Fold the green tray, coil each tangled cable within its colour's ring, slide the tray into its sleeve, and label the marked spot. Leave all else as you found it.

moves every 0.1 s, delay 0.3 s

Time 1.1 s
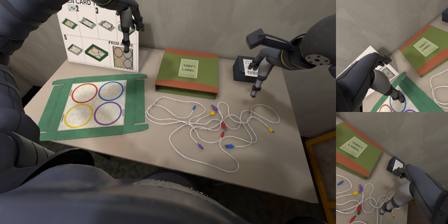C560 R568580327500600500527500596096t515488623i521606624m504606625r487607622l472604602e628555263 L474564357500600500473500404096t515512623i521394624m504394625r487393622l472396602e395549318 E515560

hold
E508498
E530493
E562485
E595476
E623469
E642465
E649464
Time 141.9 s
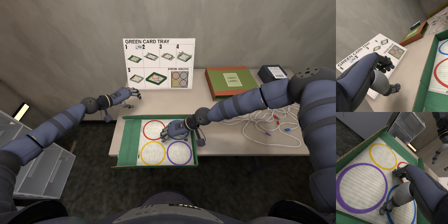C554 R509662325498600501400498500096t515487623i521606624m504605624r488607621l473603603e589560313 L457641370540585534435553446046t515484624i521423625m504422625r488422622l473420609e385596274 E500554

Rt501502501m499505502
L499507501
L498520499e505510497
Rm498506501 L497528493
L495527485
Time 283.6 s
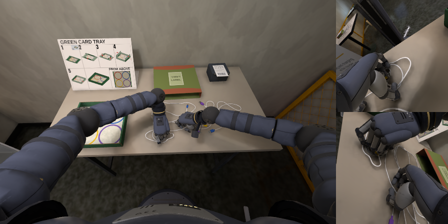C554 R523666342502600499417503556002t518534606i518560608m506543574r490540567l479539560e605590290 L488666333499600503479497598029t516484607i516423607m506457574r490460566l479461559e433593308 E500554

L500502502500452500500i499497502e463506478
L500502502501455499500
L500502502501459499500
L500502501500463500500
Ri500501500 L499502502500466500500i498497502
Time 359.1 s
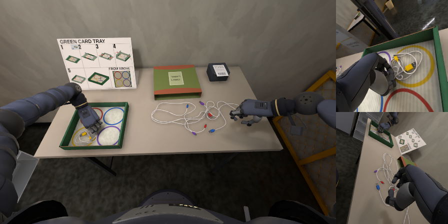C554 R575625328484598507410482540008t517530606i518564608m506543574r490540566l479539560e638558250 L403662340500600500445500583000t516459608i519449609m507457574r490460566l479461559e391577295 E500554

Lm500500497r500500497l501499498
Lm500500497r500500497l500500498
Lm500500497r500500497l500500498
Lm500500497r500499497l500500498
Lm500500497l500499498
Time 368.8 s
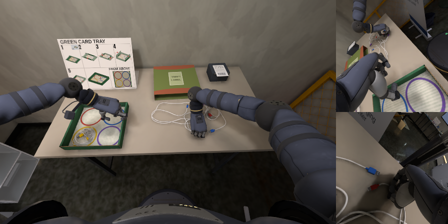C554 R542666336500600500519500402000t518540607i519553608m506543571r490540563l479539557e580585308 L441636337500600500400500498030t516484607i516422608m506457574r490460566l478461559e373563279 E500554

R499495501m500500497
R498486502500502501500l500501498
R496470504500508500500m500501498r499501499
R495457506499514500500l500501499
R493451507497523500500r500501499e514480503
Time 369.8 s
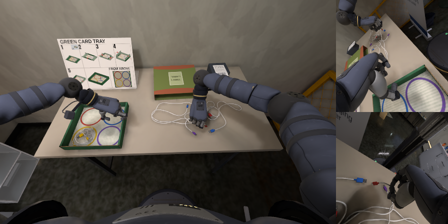C554 R538644339499600497486497401000t517540607i519553608m507545565r490542557l479541552e587577309 L441636337500600500400500498030t516484607i516422608m506457574r490460566l479461559e373563279 E500554

R491450509494534505500e523488491
R490450509494533507500e525488488
R490450510495533508500
R490450510495533509500
R490451509496533511500
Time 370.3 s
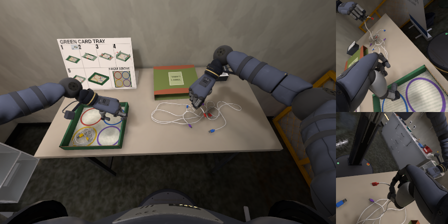C554 R533614344487599489424483437000t517540607i519553608m507545565r490542557l479541552e601569304 L441636337500600500400500498030t516484607i516422608m506457574r490460566l479461559e373563279 E500554

R489452509497531512500e525490481
R490458508498528511500
R492465507499523510500
R495480504500513506500
hold
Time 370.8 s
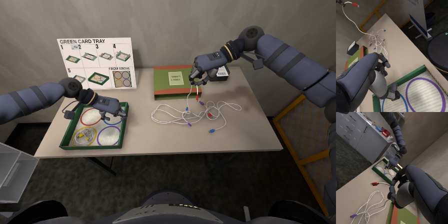C554 R526587350464593497407464490000t517540607i519553608m507545565r490542557l479541552e613563295 L440635337500600500400500498030t516484607i516422608m506457574r490460566l479461559e373563279 E500554

hold
R500501500500500500500
hold
hold
hold
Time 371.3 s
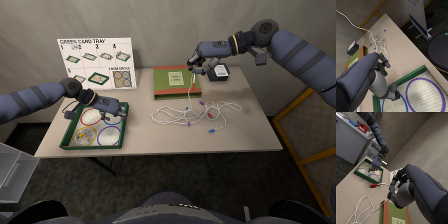C554 R524580352458591503410458506000t517540607i519553608m507545565r490542557l479541552e616562293 L440636337500600500400500498030t516484607i516422608m506457574r490460566l479461559e373563279 E500554

hold
hold
hold
hold
hold
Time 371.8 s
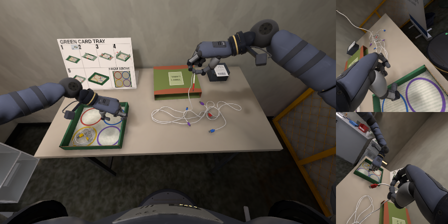C554 R524580352458591503410458506000t517540607i519553608m507545565r490542557l479541552e616563293 L440636337500600500400500498030t516484607i516422608m506457574r490460566l479461559e373563279 E500554

hold
R493486501500505503500
R485471502501510507500
R481458502502513510500e504488498
R480453501502515511500e504484498
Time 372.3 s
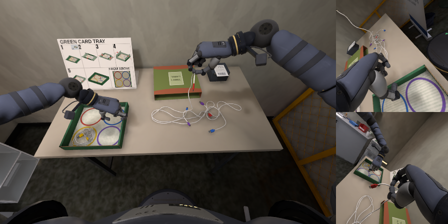C554 R524580352458591503410458506000t517540607i519553608m507545565r490542557l479541552e616563293 L440636337500600500400500498030t516484607i516422608m506457574r490460566l479461559e373563279 E500554

R481449501503516511500e506479497
R482449501504516512500e504476498
R484449501504515511500
R486448501504515511500
R489451500504513510500
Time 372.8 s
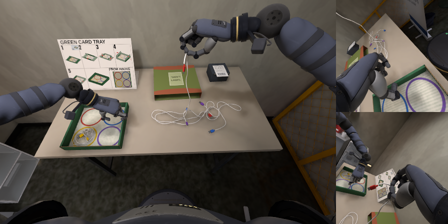C554 R514559353446582517421443524000t517540607i519553608m507545565r490542557l479541552e618555292 L441636337500600500400500498030t516484607i516422608m506457574r490460566l479461559e373563279 E500554

R492452499505512509500
R495452500505512508500
R497451500506512508500
R499448500506511509500
R501446500506511509500e492488505
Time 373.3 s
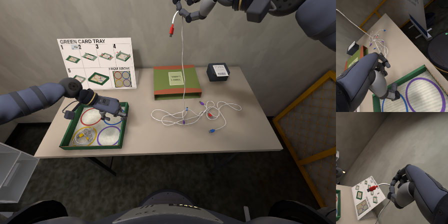C554 R507532355439569538441428536000t517540607i519553608m507545565r490542557l479541552e618540291 L441636337500600500400500498030t516484607i516422608m506457574r490460566l479461559e373563279 E500554

R504445500506511508500e492485504
R506445498507511507500
R508446498507510506500
R510447498507510506500
R514447498507509506500
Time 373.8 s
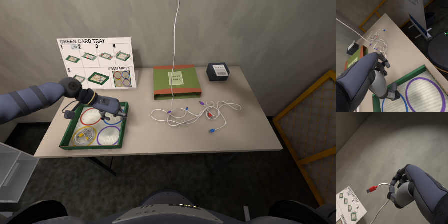C554 R507503355439555558460416538000t517540607i519553608m507545565r490542557l479541552e614531293 L440636337500600500400500498030t516484607i516422608m506457574r490460566l479461559e373563279 E500554

R515448497506508505500e495480496
R518449497506508505500e496479494
R519450496506507505500e496481494
R518456497506505504500
R516464498505504503500
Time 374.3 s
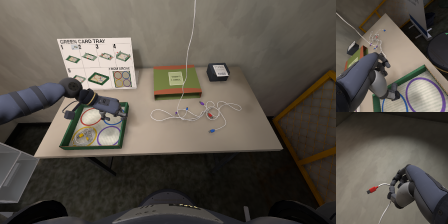C554 R513475355446541573476409533000t517540607i519553608m507545565r490542557l479541552e610522293 L441636337500600500400500498030t516484607i516422608m506457574r490460566l479461559e373563279 E500554

R510480499
hold
R500499500
hold
R500500500
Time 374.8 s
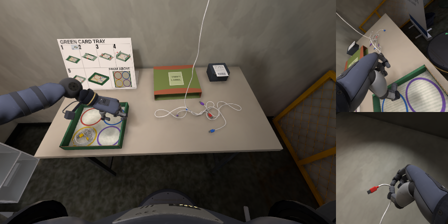C554 R522454354450531581484405527000t517540607i519553608m507545565r490542557l479541552e609515291 L440636337500600500400500498030t516484607i516422608m506457574r490460566l479461559e373563279 E500554

hold
R500500500500501500500
hold
hold
hold
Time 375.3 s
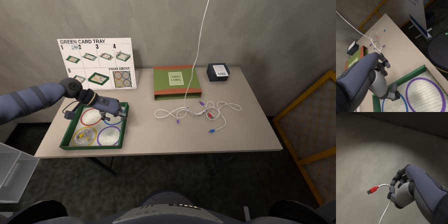C554 R522454354450531581484405526000t517540607i519553608m507545565r490542557l479541552e609515291 L441636337500600500400500498030t516484607i516422608m506457574r490460566l479461559e373563279 E500554

hold
hold
hold
hold
hold
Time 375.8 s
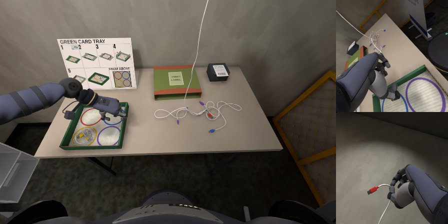C554 R522454354451531581484405527000t517540607i519553608m507545565r490542557l479541552e608515291 L440636337500600500400500498030t516484607i516422608m506457574r490460566l479461559e373563279 E500554

hold
hold
hold
hold
hold
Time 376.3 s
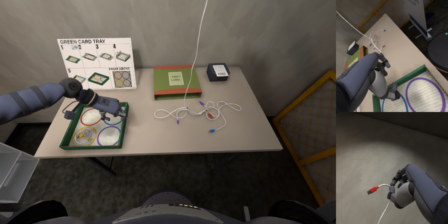C554 R522454354451531581484405527000t517540607i519553608m507545565r490542557l479541552e608515291 L440636337500600500400500498030t516484607i516422608m506457574r490460566l479461559e373563279 E500554

hold
hold
hold
hold
hold
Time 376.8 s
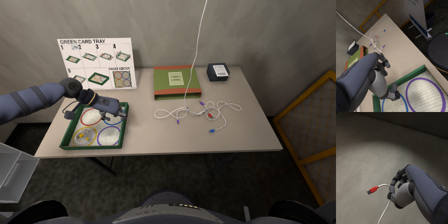C554 R522454354451531581484405527000t517540607i519553608m507545565r490542557l479541552e608515291 L440636337500600500400500498030t516484607i516422608m506457574r490460566l479461559e373563279 E500554

hold
R501487500502502501500
R503473501503504502500
R503462500504506502500
R503456500505507502500e482476498
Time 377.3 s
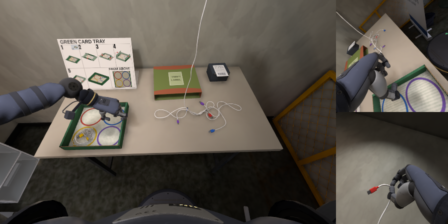C554 R522453354451531582484405526000t517540607i519553608m507545565r490542557l479541552e608514291 L440636337500600500400500498030t516484607i516422608m506457574r490460566l479461559e373563279 E500554

R502454501506507502500e480475497
R503454501506508503500e478476497
R504455501506508503500e476476497
R504455502506508503500e475476495
R504454502506508502500
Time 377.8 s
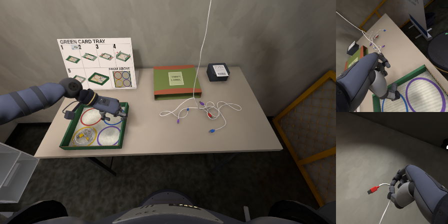C554 R524434355458523588490403520000t517540607i519553608m507545565r490542557l479541552e600505291 L441636337500600500400500498030t516484607i516422608m506457574r490460566l479461559e373563279 E500554

R503454501506507502500
R503454500506507502500
R503455501506507502500
R503460501505507502500
R503468501505506501500
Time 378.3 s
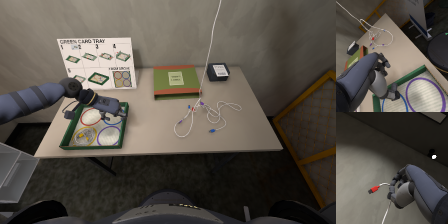C554 R526409356470512595496401512000t517540607i519553608m507545565r490542557l479541552e586492288 L440636337500600500400500498030t516484607i516422608m506457574r490460566l479461559e373563279 E500554

R502481500
hold
hold
hold
hold
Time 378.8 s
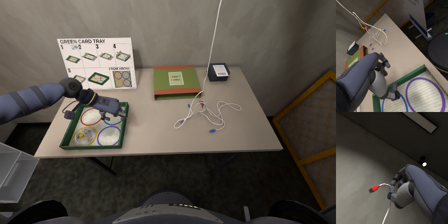C554 R527391357480504598499400504000t517540607i519553608m507545565r490542557l479541552e570483284 L441636337500600500400500498030t516484607i516422608m506457574r490460566l479461559e374563279 E500554

hold
hold
hold
hold
hold
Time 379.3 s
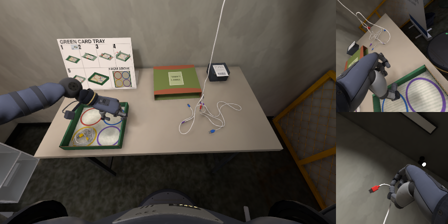C554 R528390357480504598499400503000t517540607i519553608m507545565r490542557l479541552e569483284 L441636337500600500400500498030t516484607i516422608m506457574r490460566l479461559e373563279 E500554

hold
R500499499
hold
hold
hold
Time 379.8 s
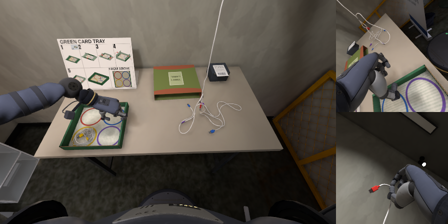C554 R528390357480504598499400503000t517540607i519553608m507545565r490542557l479541552e569483284 L440636337500600500400500498030t516484607i516422608m506457574r490460566l479461559e373563279 E500554

R500500500
hold
hold
hold
hold
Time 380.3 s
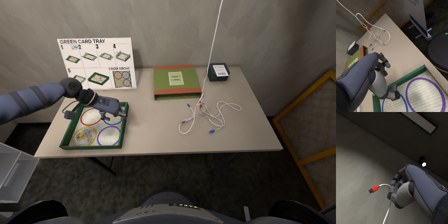C554 R528390357480504598499400503000t517540607i519553608m507545565r490542557l479541552e569483284 L440636337500600500400500498030t516484607i516422608m506457574r490460566l479461559e373563279 E500554

R500498500e501497498 L500498500
R500493500e501492498 L500493500e500492500
R501486499e501486499 L500486500e500486500
R500481499e500481500 L501481500e500481500
R500476499e496477499 L501476499e499478499
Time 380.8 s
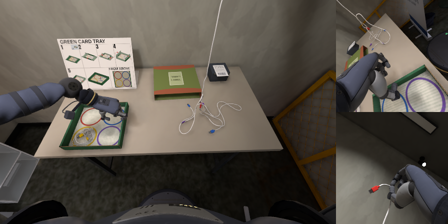C554 R527390357480504598499400504000t517540607i519553608m507545565r490542557l479541552e569482283 L440636337500600500400500498030t516484607i516422608m506457574r490460566l479461559e373563279 E500554

R500473499e492475497 L500473500e499477499
R500475499e495477498 L499476500e499478499
R499478499e499479500 L500479500e500479500
R500480500e501479501 L500480500e500479500
R501479501e500479500 L501479500e500479500
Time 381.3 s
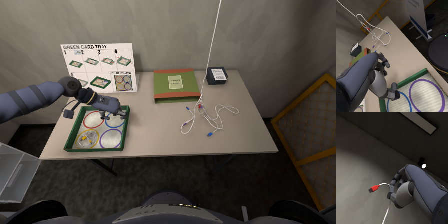C554 R528389357480504598499400504000t517540607i519553608m507545565r490542557l479541552e567480282 L440634337500600500400500498030t516484607i516422608m506457574r490460566l479461559e373562279 E500554

R502478500e500479500 L501479500e500479500
R500478499e500479500 L500479499e500479500
R500479499e501479500 L500479499e500479500
R500479499e500479500 L500478500e500479499
R500479500e501480500 L500479500e500479500
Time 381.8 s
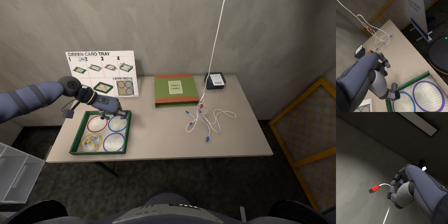C554 R528389357480504598499400504000t517540607i519553608m507545565r490542557l479541552e567481282 L441634337500600500400500498030t516484607i516422608m506457574r490460566l479461559e373563278 E500554

R500479500e500479500 L500479500e500478500
R501480500e501479500 L500480500e500479500
R501480499e501480500 L500480500e500480500
R500482499e505482502 L500483500e500481500
R499488500e509486504 L500488500e501484501
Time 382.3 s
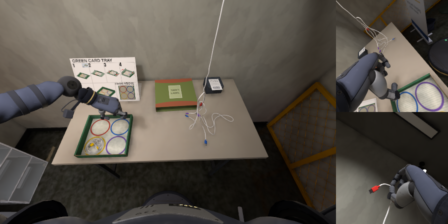C554 R527389357480504598499400503000t517540607i519553608m507545565r490542557l479541552e567481282 L441634337500600500400500498030t516484607i516422608m506457574r490460566l479461559e373563279 E500554

R500495501e507493503
hold
hold
hold
hold
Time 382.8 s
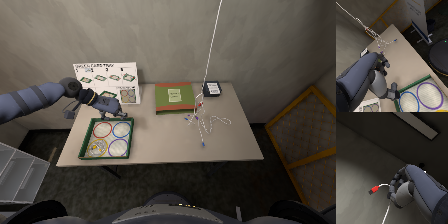C554 R527390356480503598499400503000t517540607i519553608m507545565r490542557l479541552e570483284 L441636337500600500400500498030t516484607i516422608m506457574r490460566l479461559e374563279 E500554

R500499498 L500499499
hold
hold
hold
hold
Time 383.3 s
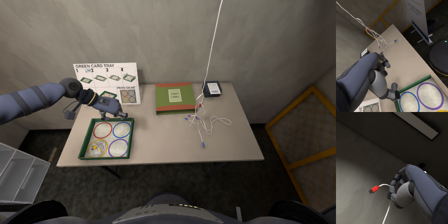C554 R527390357480504598499400503000t517540607i519553608m507545565r490542557l479541552e570482283 L441636337500600500400500498030t516484607i516422608m506457574r490460566l479461559e374563279 E500554

hold
hold
hold
hold
hold
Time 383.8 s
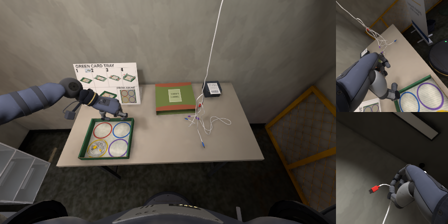C554 R528390357480504598499400503000t517540607i519553608m507545565r490542557l479541552e569482283 L441636337500600500400500498030t516484607i516422608m506457574r490460566l479461559e373563279 E500554

hold
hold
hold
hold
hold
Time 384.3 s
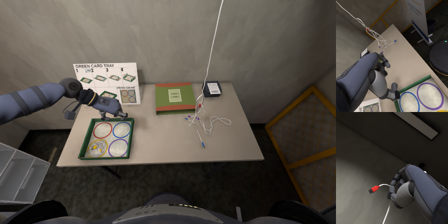C554 R528390357480504598499400503000t517540607i519553608m507545565r490542557l479541552e569482283 L441636337500600500400500498030t516484607i516422608m506457574r490460566l479461559e373563279 E500554

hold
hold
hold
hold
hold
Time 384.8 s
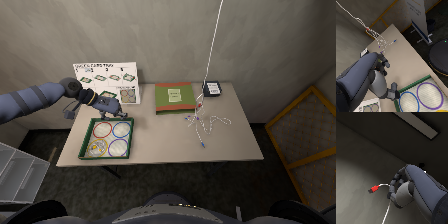C554 R528390357480504598499400503000t517540607i519553608m507545565r490542557l479541552e569482283 L441636337500600500400500498030t516484607i516422608m506457574r490460566l479461559e373563279 E500554

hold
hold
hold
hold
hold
